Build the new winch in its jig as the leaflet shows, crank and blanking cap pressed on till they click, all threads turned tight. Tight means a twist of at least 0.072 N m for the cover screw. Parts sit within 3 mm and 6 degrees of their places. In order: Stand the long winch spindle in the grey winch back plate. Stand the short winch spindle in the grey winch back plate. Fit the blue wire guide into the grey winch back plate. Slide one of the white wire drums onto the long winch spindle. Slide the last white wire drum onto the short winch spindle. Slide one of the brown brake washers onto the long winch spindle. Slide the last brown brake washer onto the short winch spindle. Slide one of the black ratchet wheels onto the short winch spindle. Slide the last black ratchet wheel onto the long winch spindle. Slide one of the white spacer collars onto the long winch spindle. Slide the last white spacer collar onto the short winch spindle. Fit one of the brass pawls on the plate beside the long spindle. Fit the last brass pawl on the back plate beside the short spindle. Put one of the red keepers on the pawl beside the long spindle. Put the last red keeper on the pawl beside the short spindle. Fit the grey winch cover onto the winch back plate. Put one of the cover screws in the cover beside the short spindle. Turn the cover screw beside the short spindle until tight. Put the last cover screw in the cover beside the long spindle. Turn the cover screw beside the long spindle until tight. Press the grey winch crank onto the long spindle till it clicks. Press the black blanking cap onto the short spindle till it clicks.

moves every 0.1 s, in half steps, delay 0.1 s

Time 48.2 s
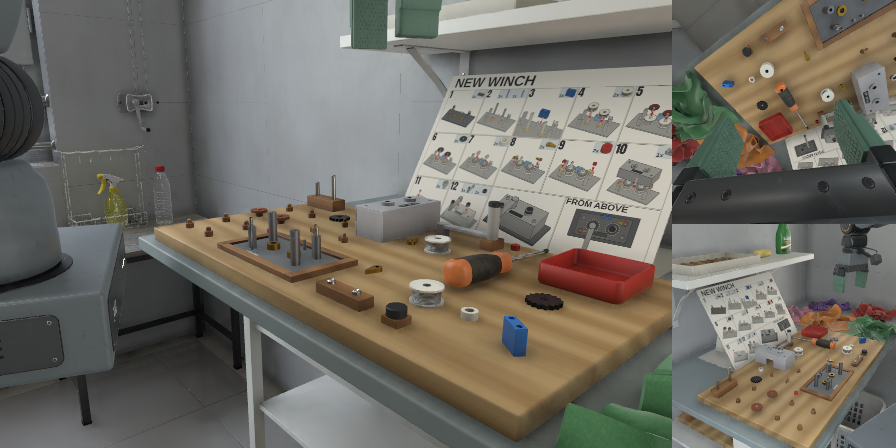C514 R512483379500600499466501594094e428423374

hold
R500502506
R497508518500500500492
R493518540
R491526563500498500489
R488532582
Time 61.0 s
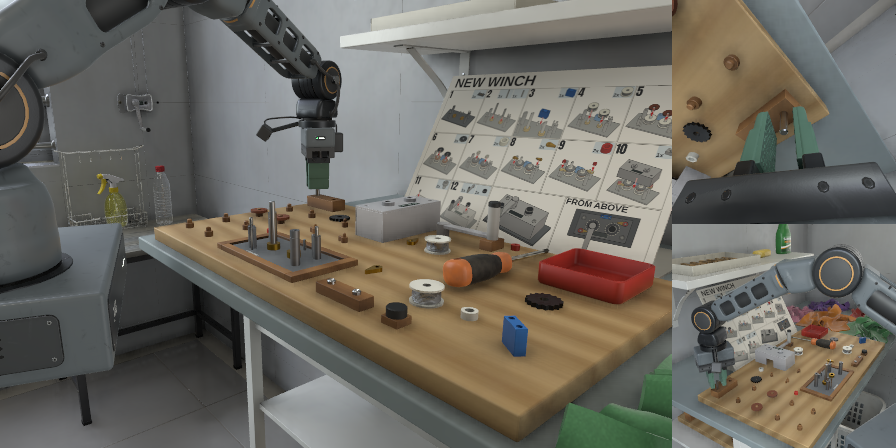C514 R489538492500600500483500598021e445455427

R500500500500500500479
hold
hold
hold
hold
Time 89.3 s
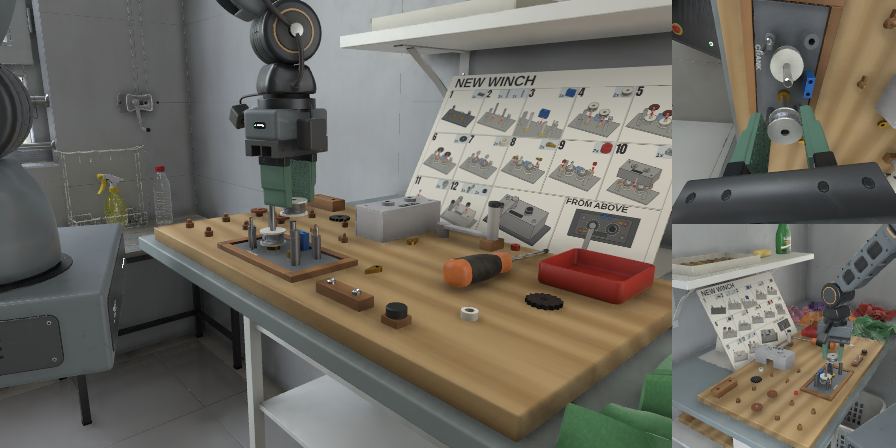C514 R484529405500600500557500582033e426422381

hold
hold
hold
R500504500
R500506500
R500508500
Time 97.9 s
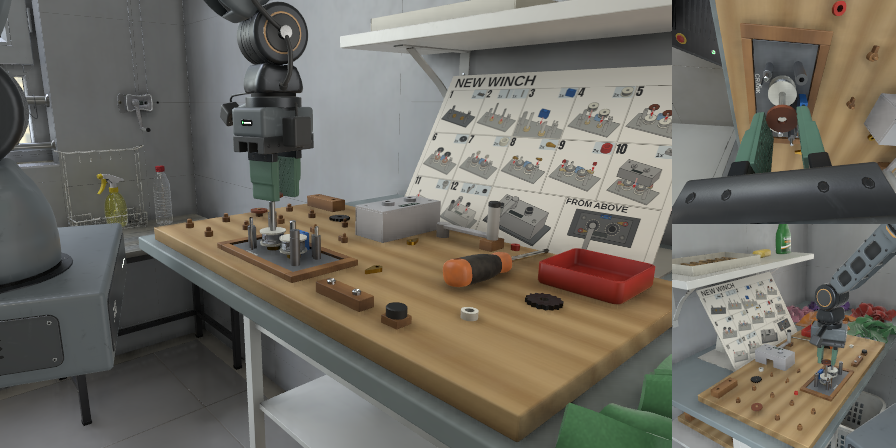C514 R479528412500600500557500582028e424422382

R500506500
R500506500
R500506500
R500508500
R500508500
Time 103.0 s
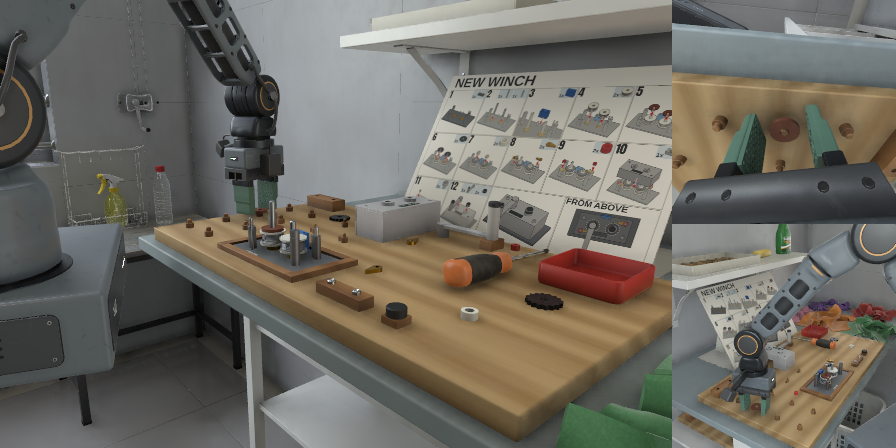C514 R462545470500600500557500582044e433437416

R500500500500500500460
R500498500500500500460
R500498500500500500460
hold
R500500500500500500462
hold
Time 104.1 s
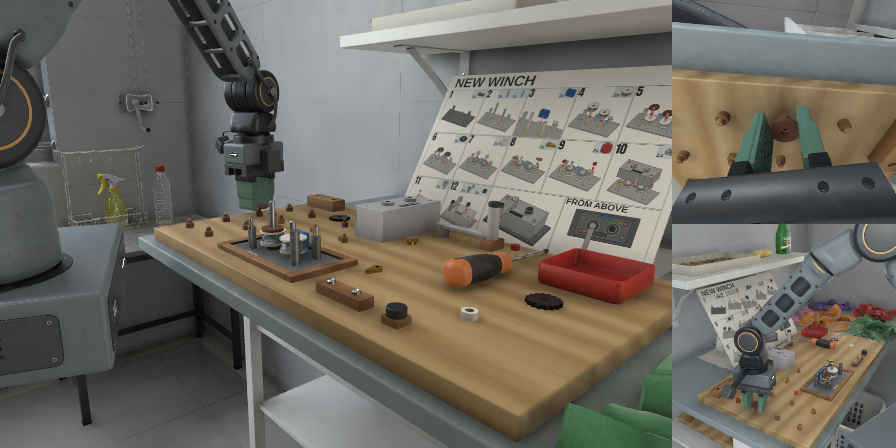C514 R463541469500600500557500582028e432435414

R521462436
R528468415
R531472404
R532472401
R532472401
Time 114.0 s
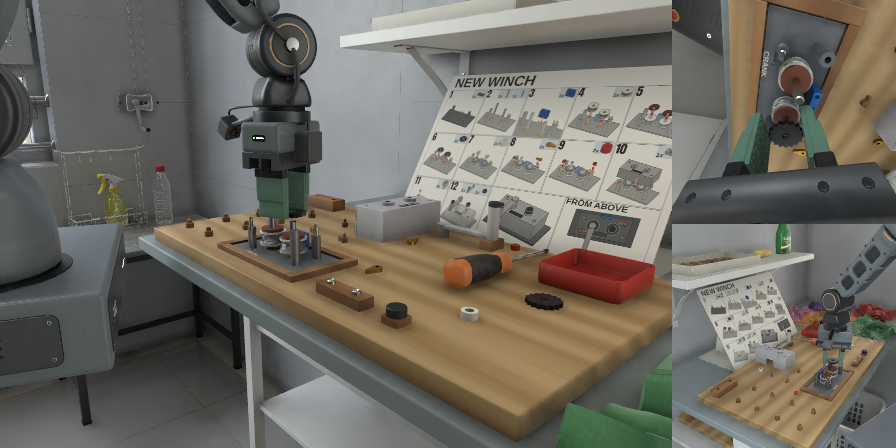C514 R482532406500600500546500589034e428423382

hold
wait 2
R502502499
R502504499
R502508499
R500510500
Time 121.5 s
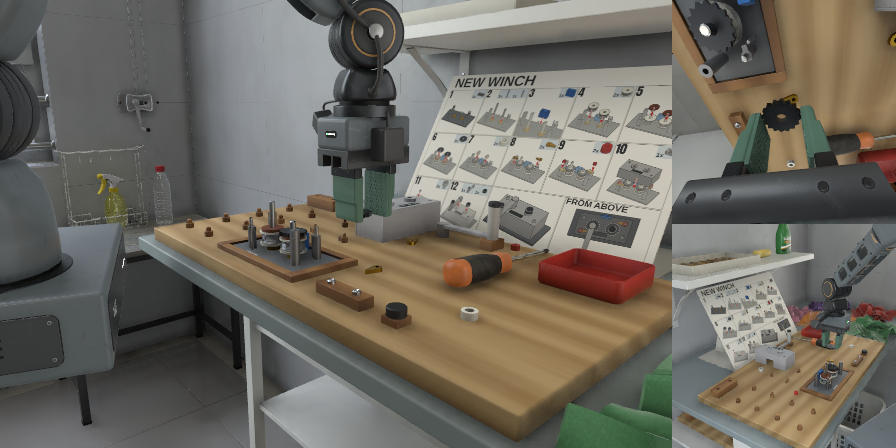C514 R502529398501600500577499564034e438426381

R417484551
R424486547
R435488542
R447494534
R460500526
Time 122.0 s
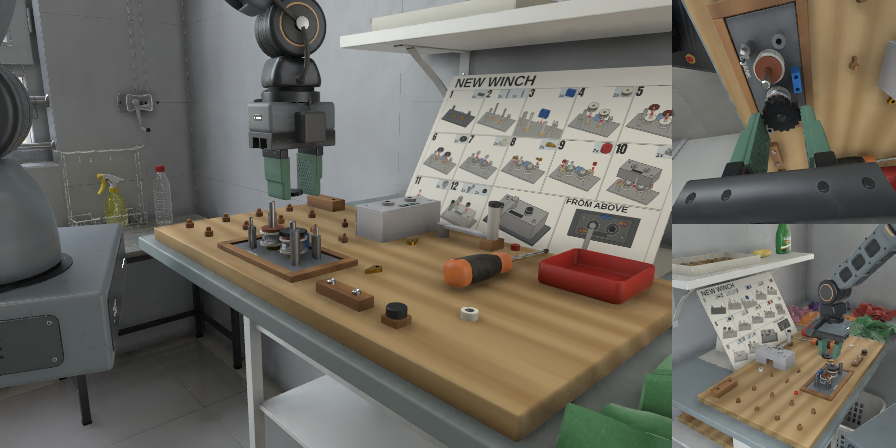C514 R483526409500600500577500564034e424422381

R476506517
R488510508
hold
hold
hold
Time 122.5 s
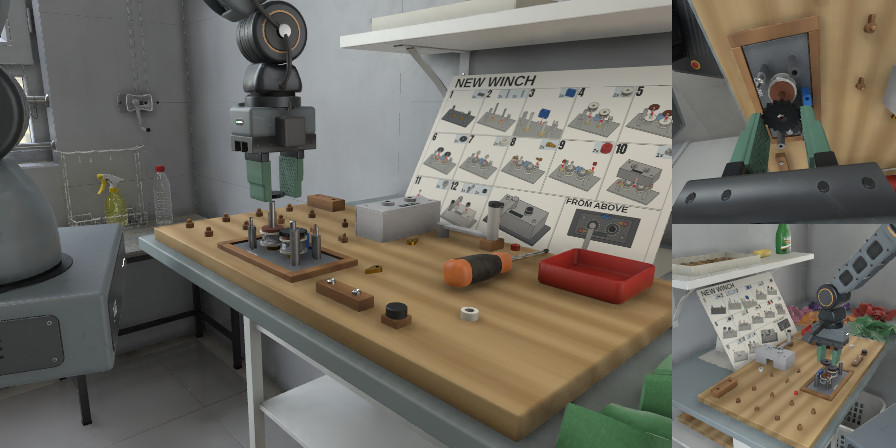C514 R479527411500600500577500564034e423422381

R502500501
R502502499
R502506499
R500510500
R500510500
R500510500
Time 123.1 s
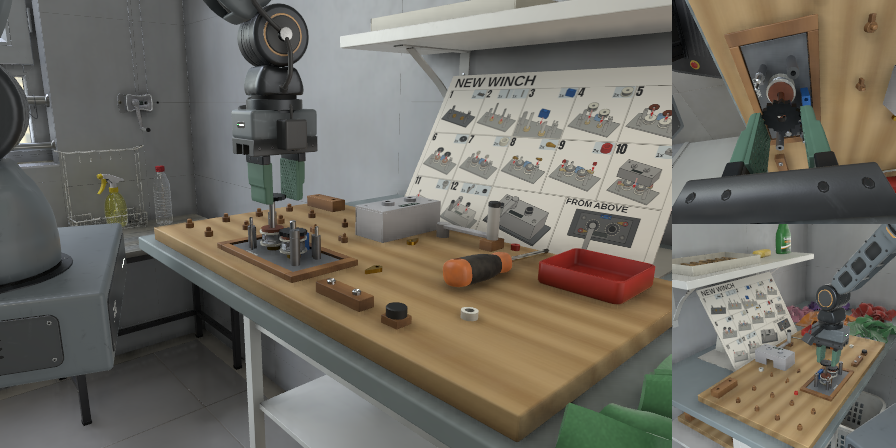C514 R479529411500600500577500564034e425422382

R500508500
hold
hold
hold
R500508500
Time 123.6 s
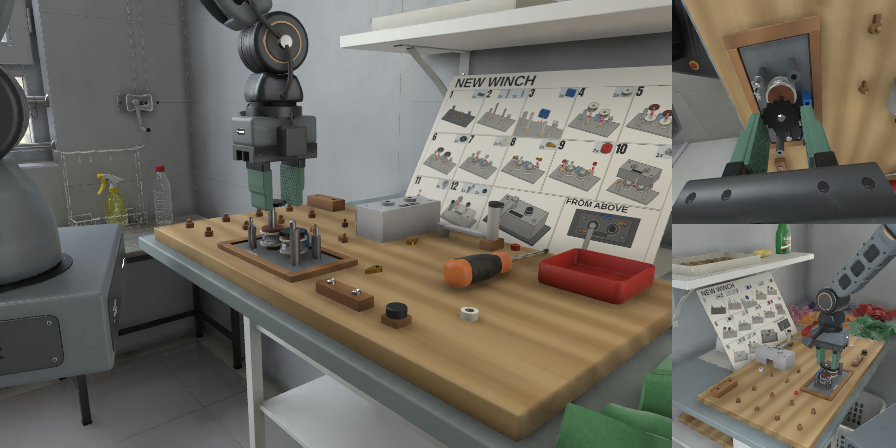C514 R479530412500600500577500564034e425422382

R499516498
R500524500
R500528500
R500524500
R500516500500500500510
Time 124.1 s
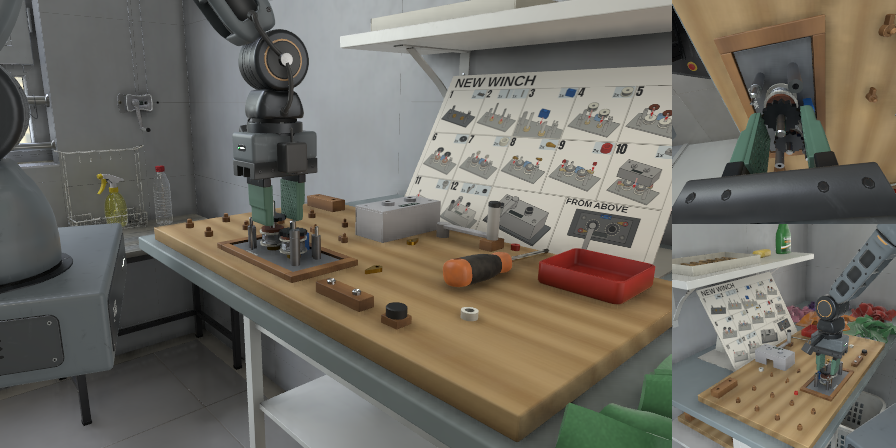C514 R479536411500600500577500564034e430424384

R500506500500500500507
hold
hold
hold
R500490500
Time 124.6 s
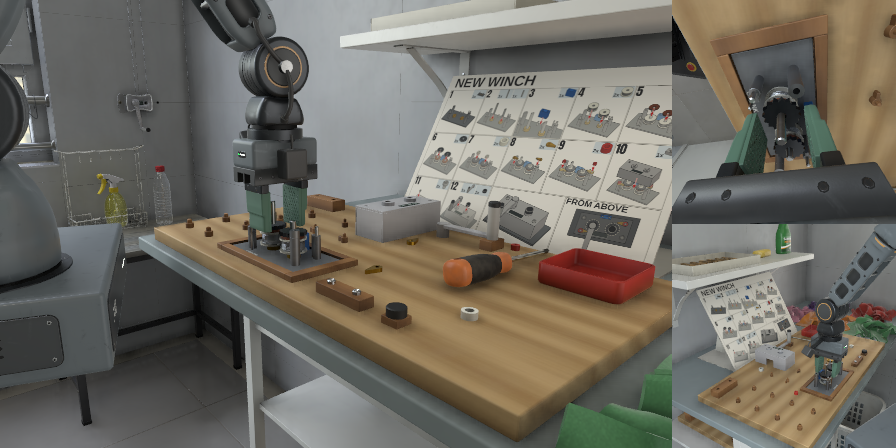C514 R479537412500600500577500564041e430424385

R500476500
R499460498
R503452497
R513458488500498500500
R524474476500496500497
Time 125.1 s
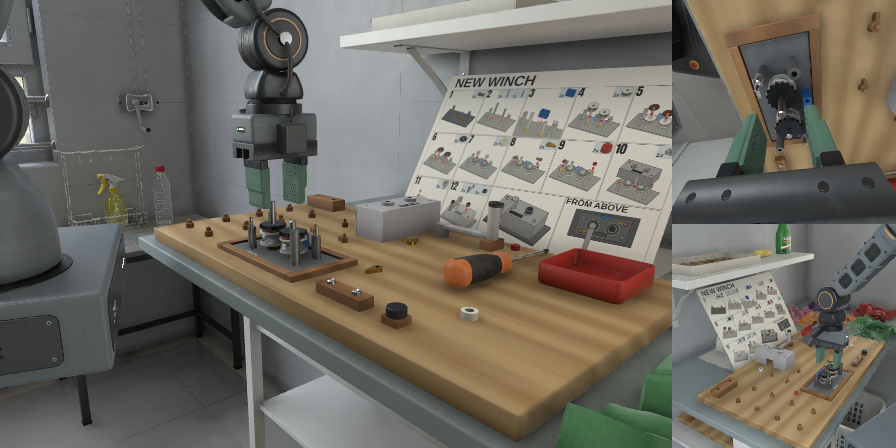C514 R480527410500600500576500565041e424422381

R542496459498494501500
R560510441498492501500
R570520432500492500500
R571522428499490498497
R572522425499490498500
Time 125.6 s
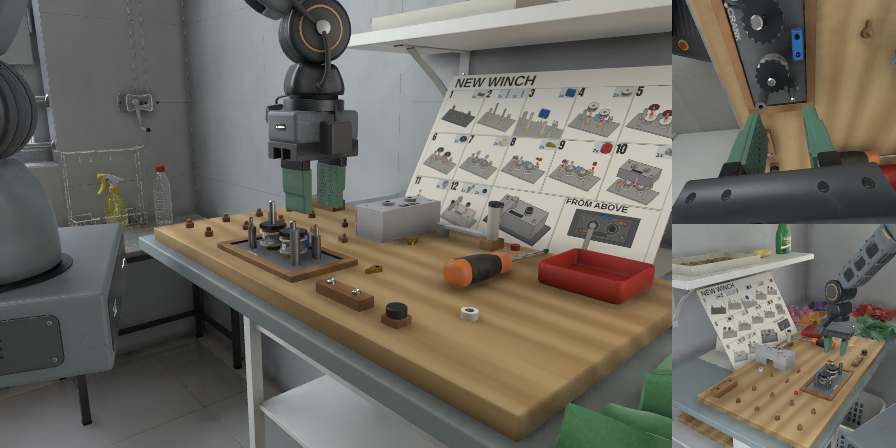C514 R496529395500600500571500570035e434425379

R573522427499490498500
R575522427499490498500
R575522427498490499497
R573522427498490501500
R571522430500490500500
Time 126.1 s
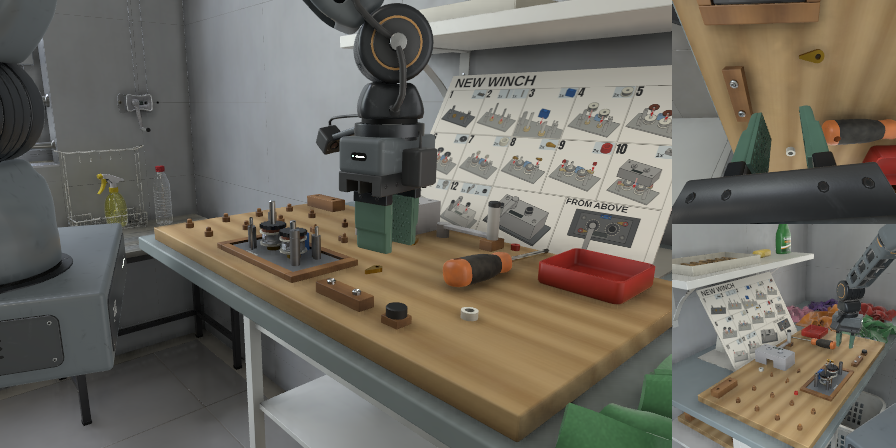C514 R516535375499600500564500577032e451432374

R566520433499490498500
R558518442499492498500
R547518453499494498500
R538518464499494498497
R521516479
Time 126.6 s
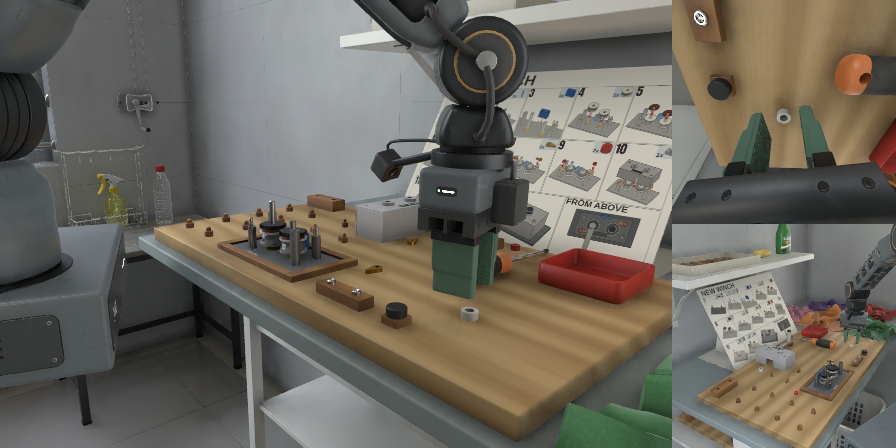C514 R531540360500600500558500581032e462442367

R509512489
R505508496
R502502499
hold
hold
hold
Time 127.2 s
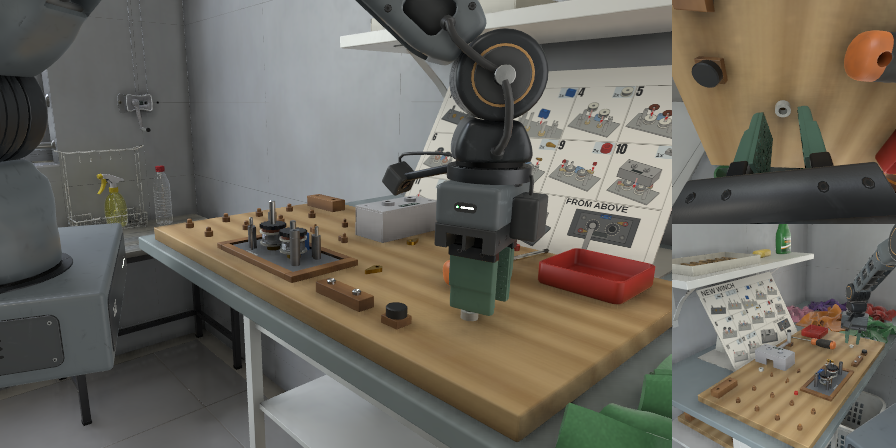C514 R532542359500600500558500581029e464443367

hold
R500510500
R501522502
R501524502
R500516500
R499508498
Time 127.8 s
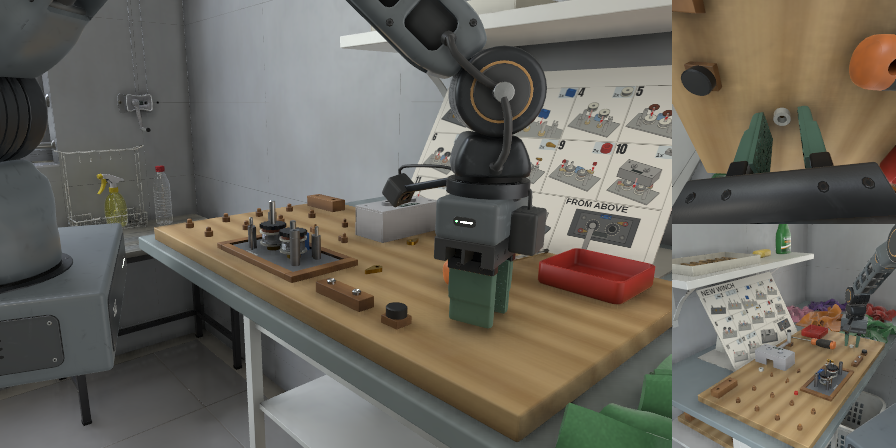C514 R532546359500600500558500581029e465445367

R500504500
R500502500500498500471
hold
R500502500500500500500
hold
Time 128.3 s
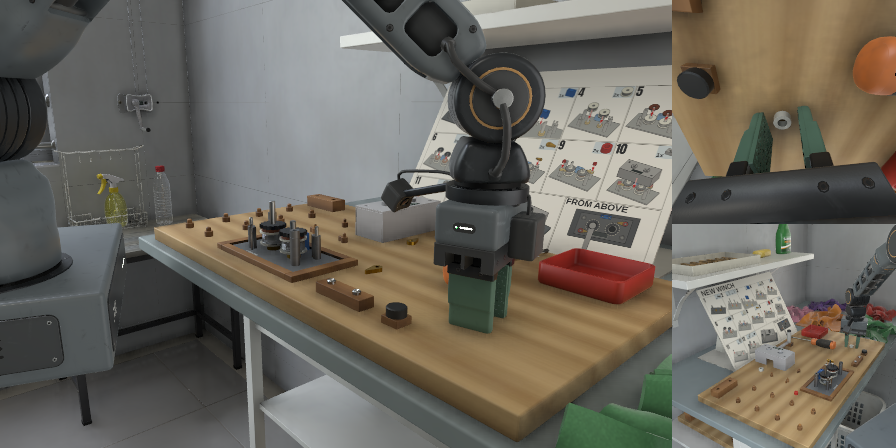C514 R532546359500600500558500582022e466445366

hold
hold
hold
R499492504
R494482508
R478472523
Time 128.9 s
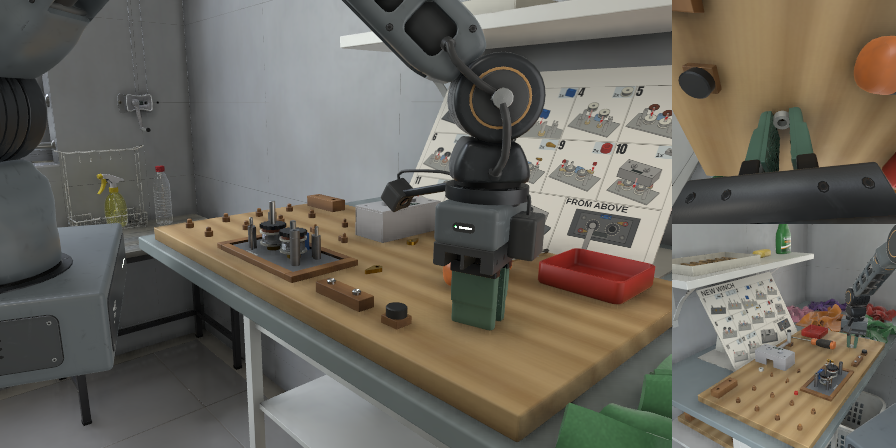C514 R532545360500600500558500582014e464444367

R462468540
R446470557
R436474566
R431478570
R431478570501500502500
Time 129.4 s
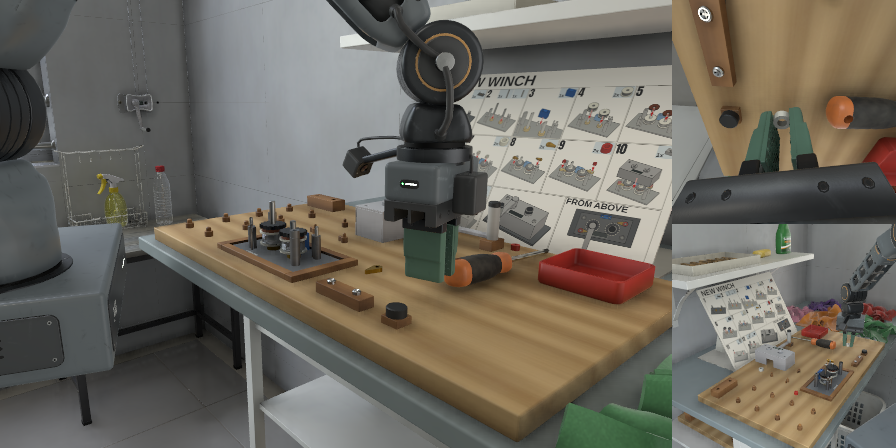C514 R518538373501600500558500582014e452433374

R431476570
R431476570
R431476572
R433476571
R431476570
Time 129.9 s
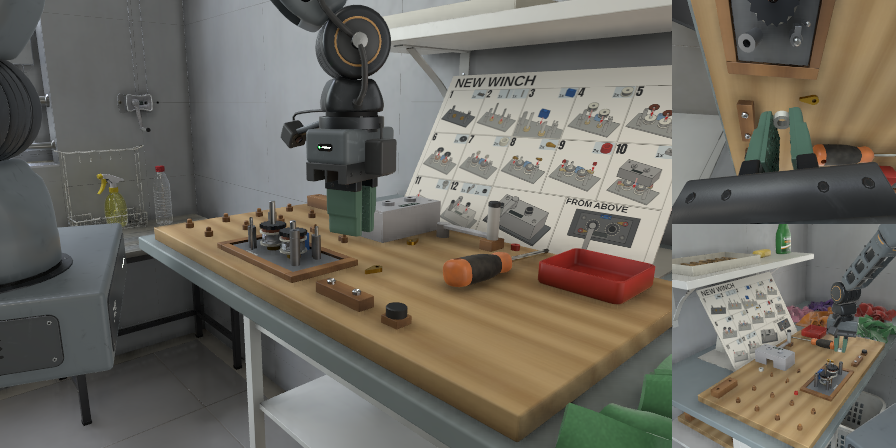C514 R499531392500600499558500582014e436425380

R431478570
R439480563
R447484555
R456490544
R466496535
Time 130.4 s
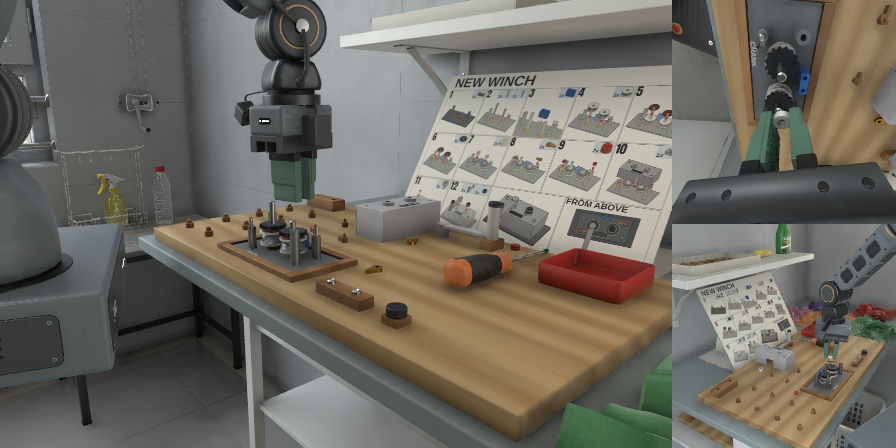C514 R483526409501600500558500582014e424422381

R481504522
R493508510
R497508503
hold
R500500500
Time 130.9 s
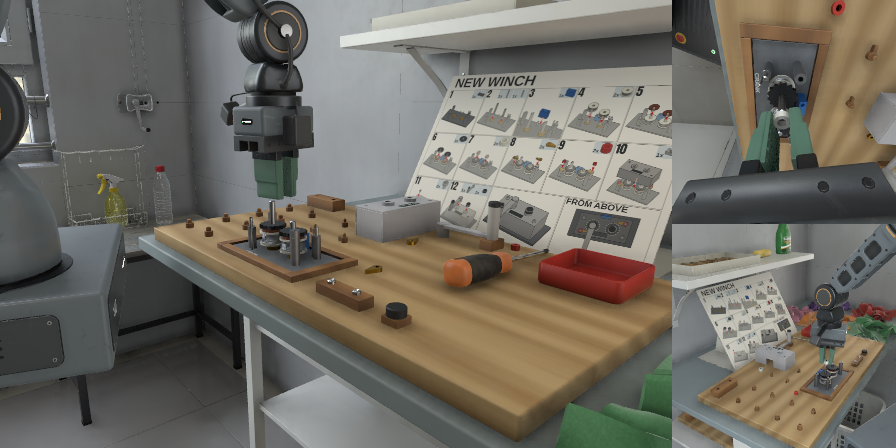C514 R479527413500600500558500582014e424422382

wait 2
R500502500
R501504498
R501506498
R500510500
R500510500
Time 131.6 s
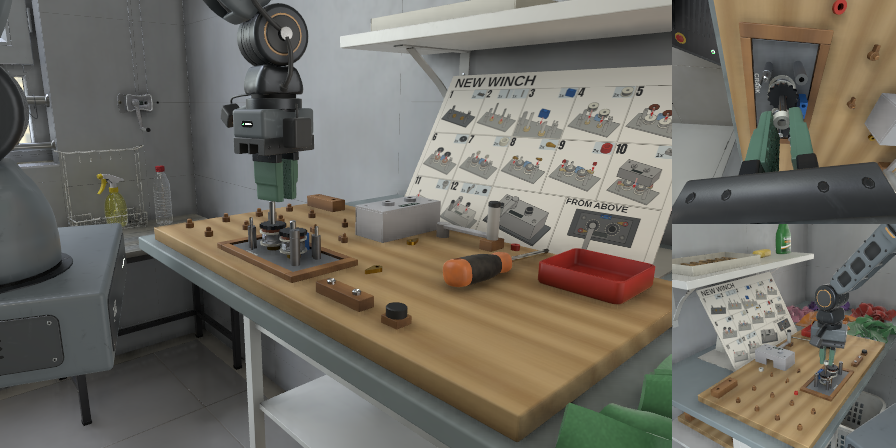C514 R479528412500600500558500582014e425422382

R500510500
hold
hold
hold
R500506500
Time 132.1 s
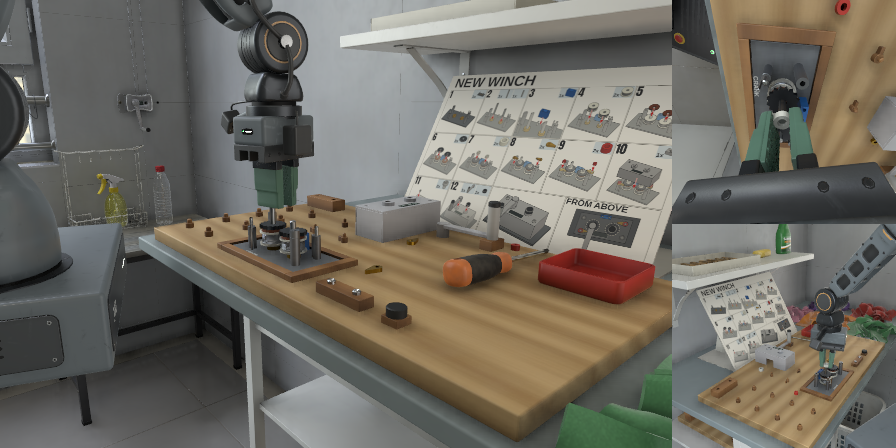C514 R479530412500600500558500582014e425422383

R500514500
R500522500
R500524500
R500518500
R500512500500500500510
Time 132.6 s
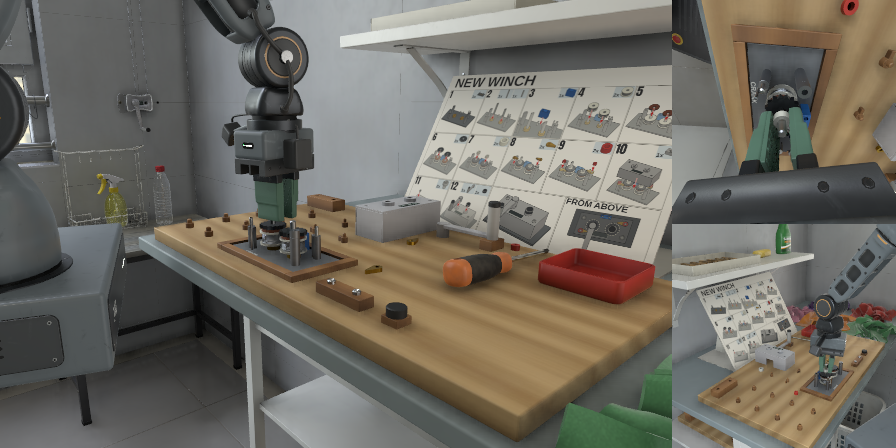C514 R479535412500600500558500582014e429423384

R500506500500500500508
hold
hold
hold
hold
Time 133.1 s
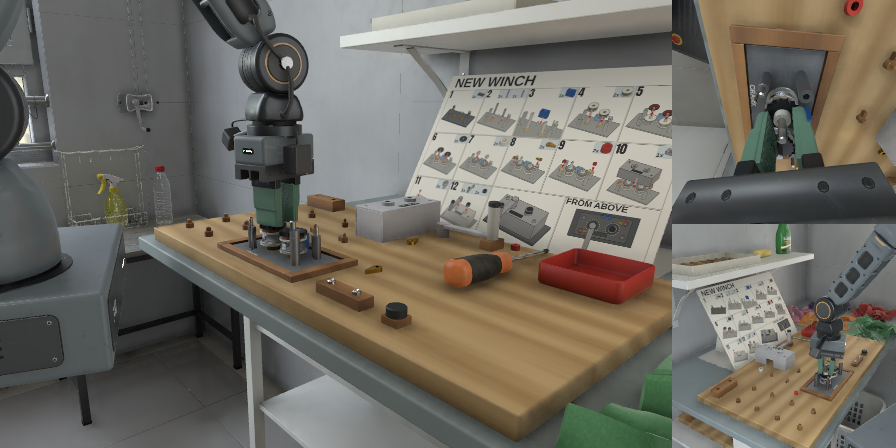C514 R479536412500600500558500582022e429424385

R500498500
R500490500
R500482500
R500468500
R502456501
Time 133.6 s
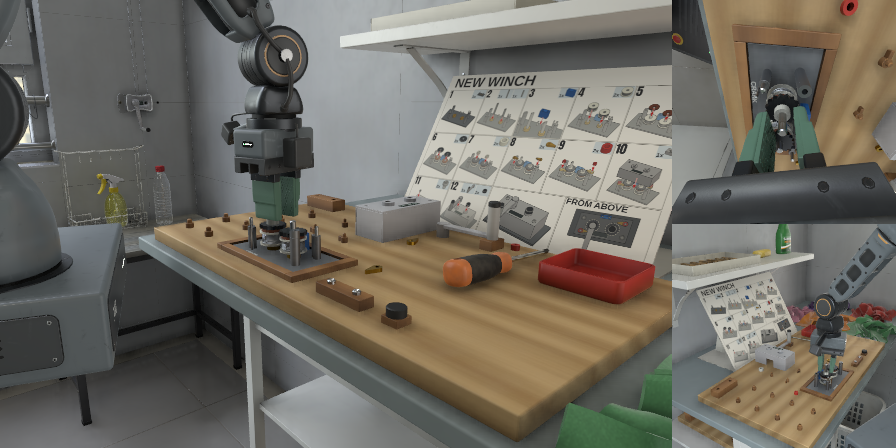C514 R479532412500600500558500582022e427423383

R509458510500502500500
R519472522500504500503
R534492540500508500500
R548506557500510500504
R557514567500512500500
